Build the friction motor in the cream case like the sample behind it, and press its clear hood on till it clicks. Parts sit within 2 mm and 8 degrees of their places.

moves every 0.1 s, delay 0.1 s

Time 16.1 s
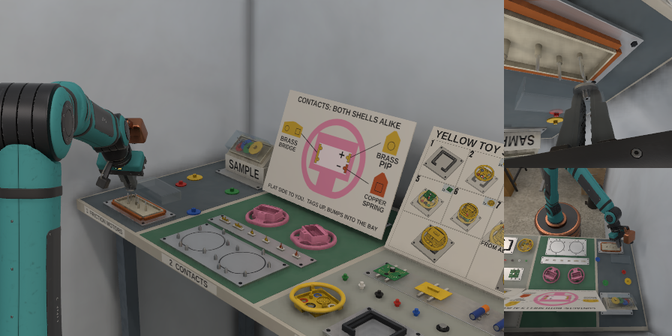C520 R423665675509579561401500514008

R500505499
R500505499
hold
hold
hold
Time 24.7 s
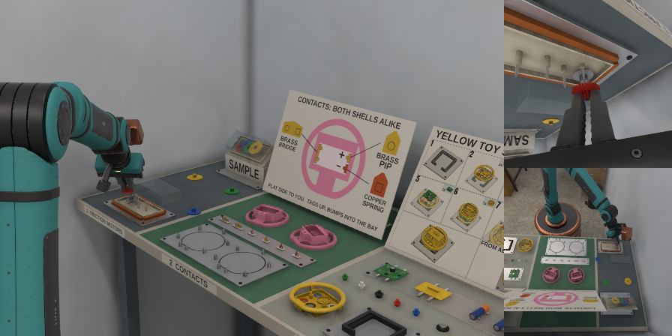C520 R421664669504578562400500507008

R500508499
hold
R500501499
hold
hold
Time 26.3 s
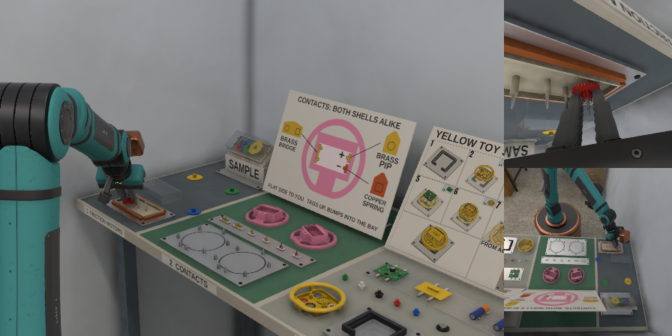C520 R422672669505578562400500507018

R500499499500500500500
R500498499
R500489499
R500478499
R503465497
R510461495500501500505
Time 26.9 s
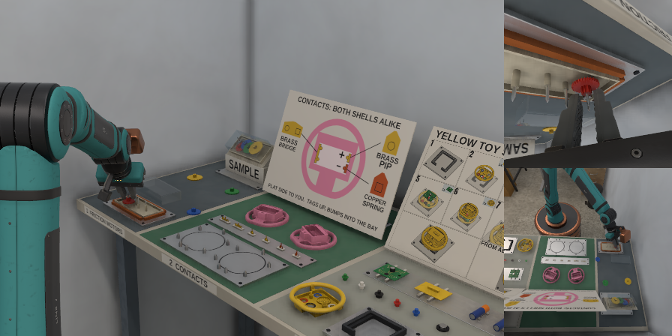C520 R422670669505578562400500507015

R526467490501504500500
R542479485501506500500
R554490481501508500500
R558496480500509500500
R558501480500509500500
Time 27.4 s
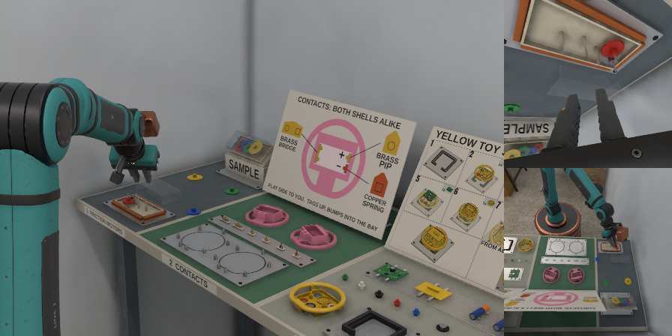C520 R432658666508578562401500512020

R556506481500508499500
R550514483500506499500
R542521485500505499500
R529524489
R519521492
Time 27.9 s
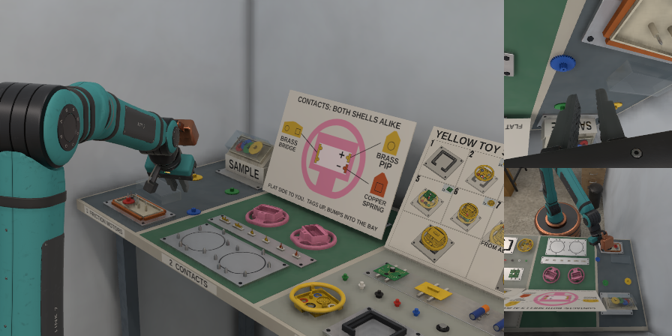C520 R458662657515578561403500524020

R509513495
hold
hold
hold
R501504504
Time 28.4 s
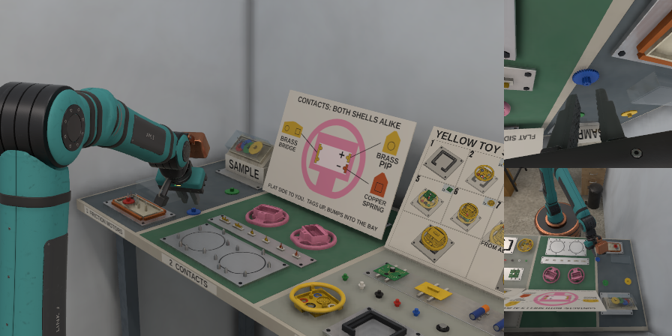C520 R463668656516578561403500525020

R502510509
R503515512
R503515512
R502512508
R501510504
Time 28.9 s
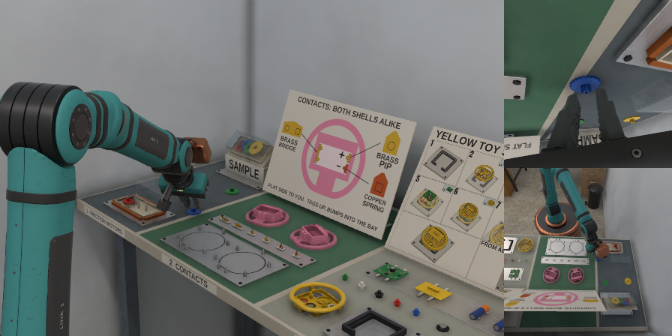C520 R465673660516578561403500525020

hold
hold
R500500499
R500500499500500500480
hold
hold
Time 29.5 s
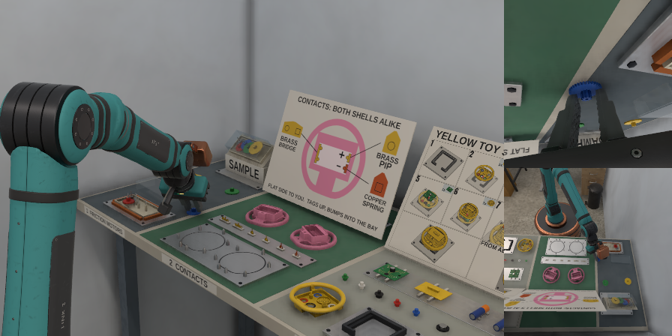C520 R465675661516577561403500525016

hold
R500497499
R500491499
R500482499
R500474499
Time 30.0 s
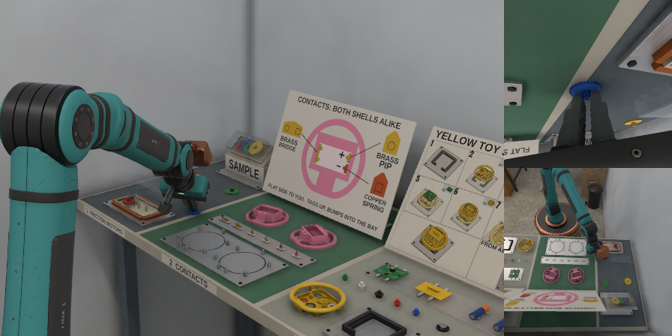C520 R465675661516578561403500525008

R499473498
R500476499
R500483499
R500491499
hold
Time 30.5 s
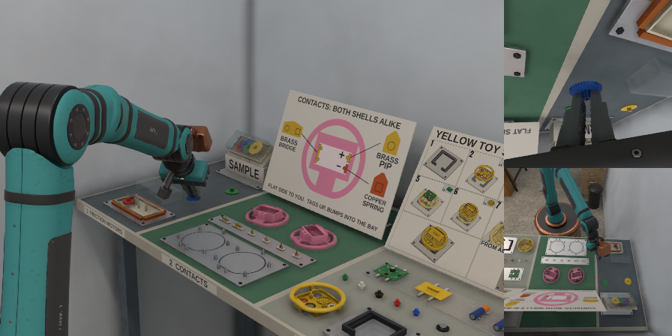C520 R465665661516578561403500525008

hold
R492491500
R482483502
R464478506500499500500
R451481508500498500500
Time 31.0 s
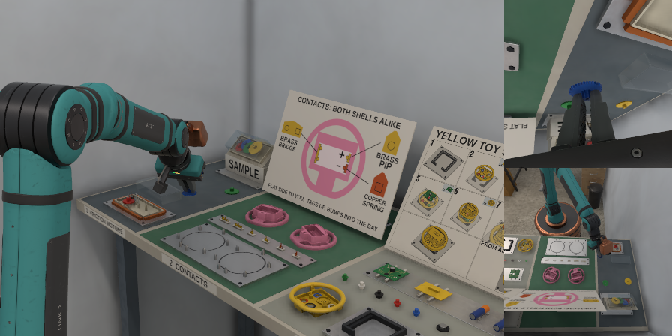C520 R461661661516578561403500525008

R441488510500497500500
R439496510500497500500
R444504510501497501500
R451510508501497501500
R463514506
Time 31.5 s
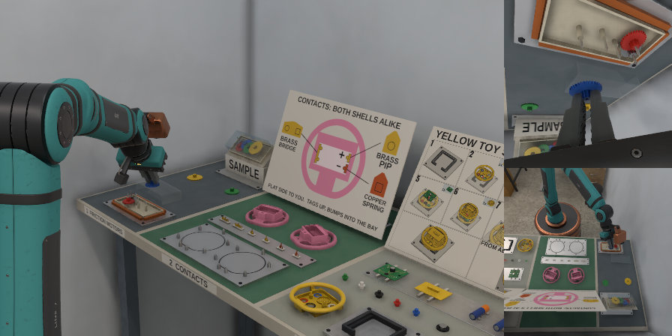C520 R436659666514578561402501522008

R473515503
R486511501
R494505500
hold
hold
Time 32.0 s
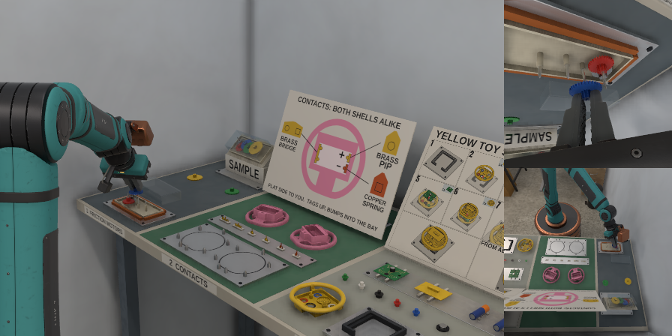C520 R427664668513577562402500520008

R500502499
R500505499
R500508499
R500507499
R499505498
hold
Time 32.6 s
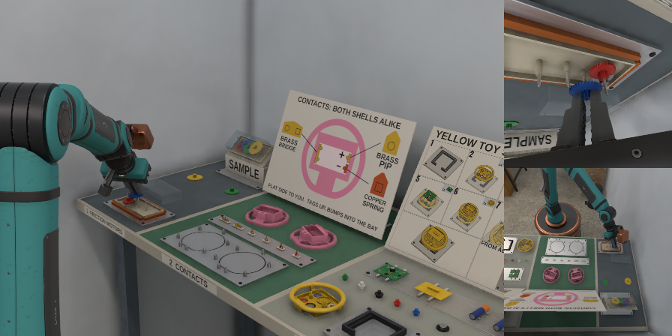C520 R427667668513577562402500520008

hold
R500498499
hold
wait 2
R500502499
R500505499
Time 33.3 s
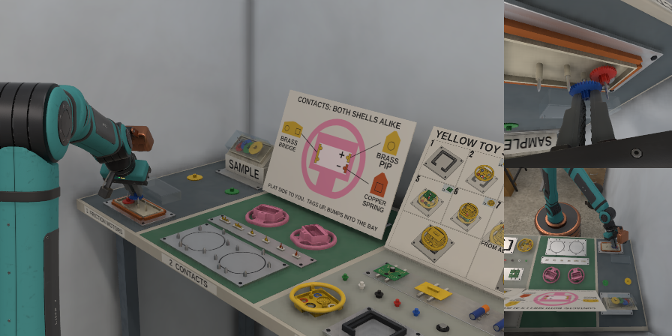C520 R427668668513577562402500520008

R500507499
R499506499
R499504499
hold
hold
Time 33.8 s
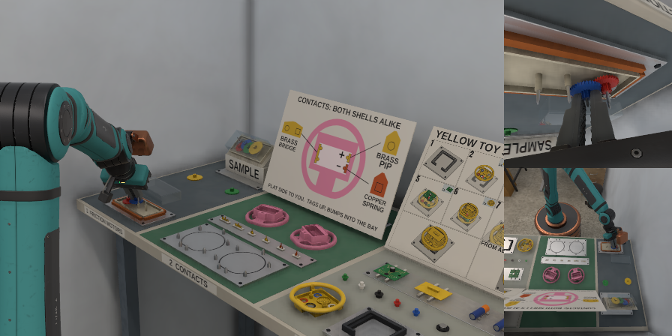C520 R427671668513577562402500520008

R500500499499500500510
R500500499499500500507
hold
hold
R500498499
R500490499
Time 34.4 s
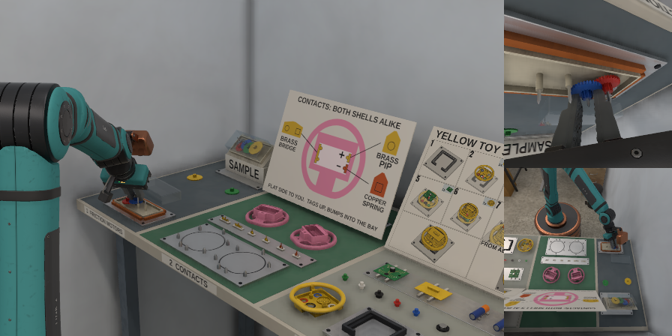C520 R427671668513578562402500520015

R501479499
R504467500
R511463502501501500505
R526470509
R541481515500502500500
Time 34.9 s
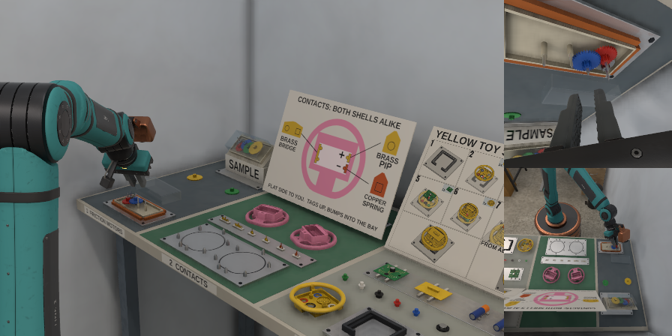C520 R430660669513578562402500521020

R552491520499503500500
R555496521500504500500
R556498520500504499500
R557498520500504499500
R557498521500503499500
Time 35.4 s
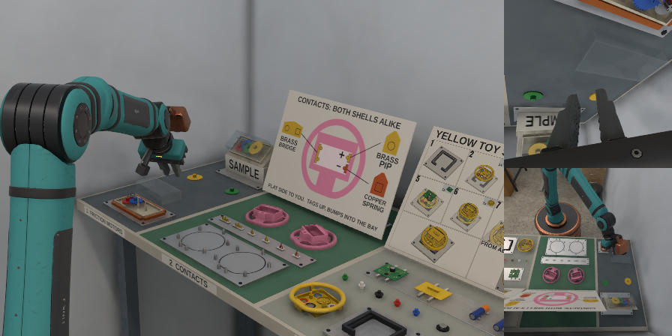C520 R453657678516578560403500525020

R556499521500503500500
R554502520500503500500
R552506518501503500500
R546514516501503499500
R538520513
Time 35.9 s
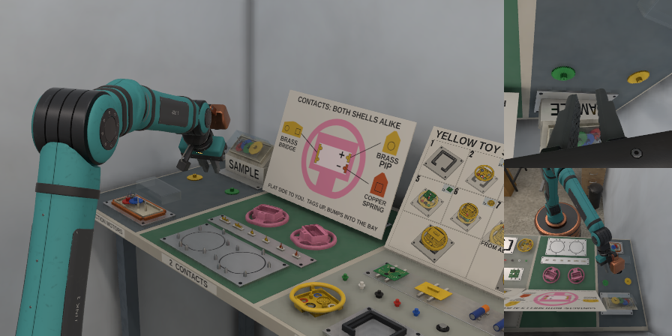C520 R477659688518578559404500530020

R527522510
R517519506
R508512502
hold
hold
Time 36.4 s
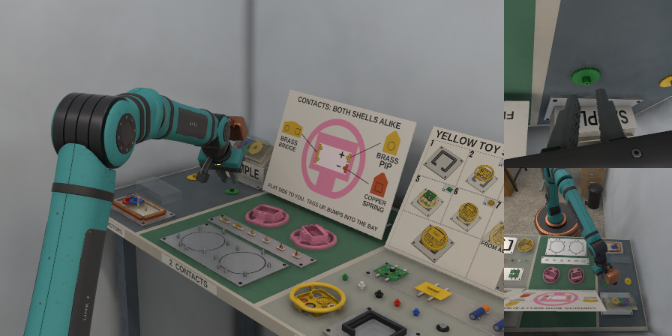C520 R487668692519578559405500531020

hold
hold
R501504504
R503510508
R504515512
R504515511
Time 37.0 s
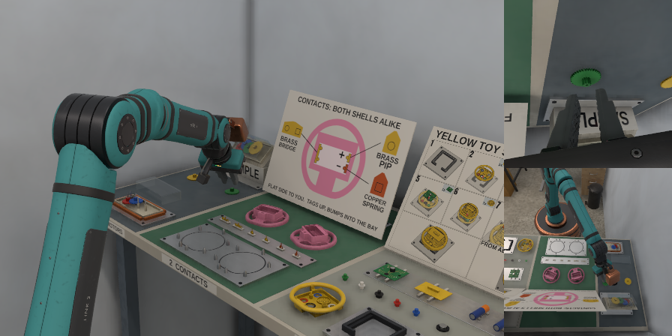C520 R487669692520578560405500531020

R503512508
R501509504
R500505501
hold
hold
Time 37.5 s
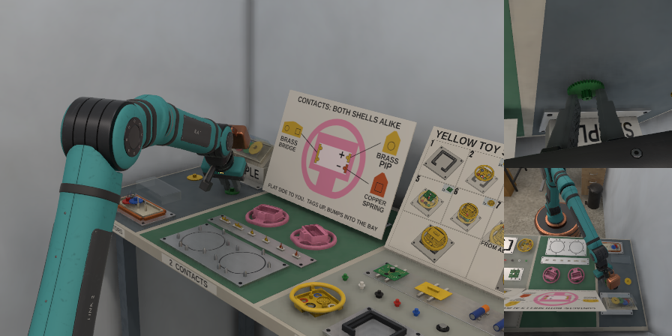C520 R488675697520578560405500531020

R500500499500500500480
hold
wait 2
R500500499
R500494499
R500487499
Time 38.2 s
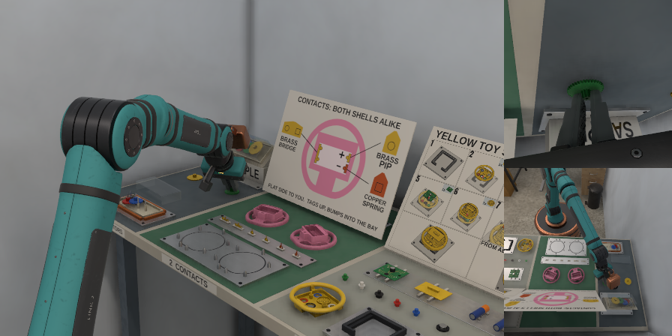C520 R488675697520578560405500531008

R500478499
R500472498
R499474498
R499479498
R499487499
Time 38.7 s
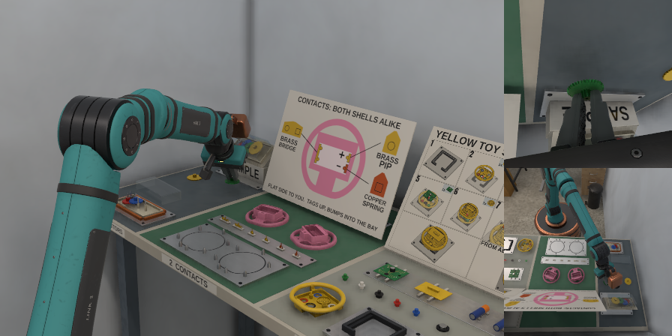C520 R488666696520578560405500531008

hold
hold
hold
R494491495
R486484491
R471478483500498500500
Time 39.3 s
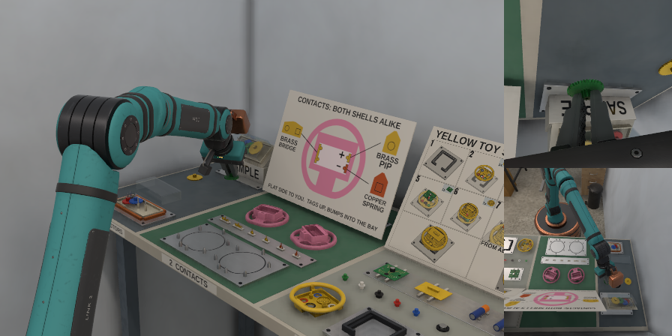C520 R487663696520578560405500531008

R460480476500496500500
R451486471500494500500
R447492469499493501500
R446497468499493501500
R446498468499493501500
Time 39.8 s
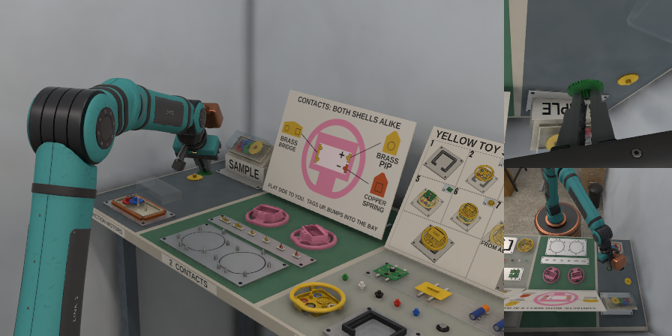C520 R468657685515578561403500524008

R446498468500493500500
R446499468500492500500
R447501469500492500500
R449503470500493501500
R454506474500494501500
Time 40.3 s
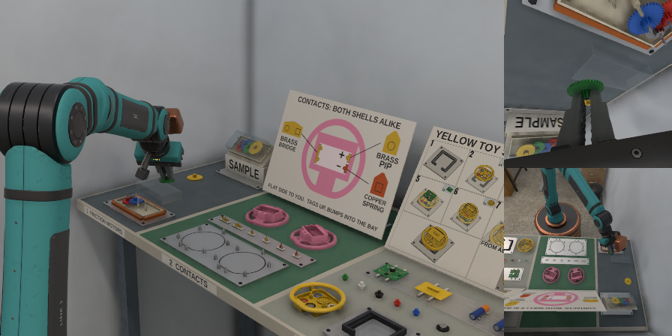C520 R444658671509578562401501513008

R461511477
R471514482499497500500
R479515487
R489509493
R495504496
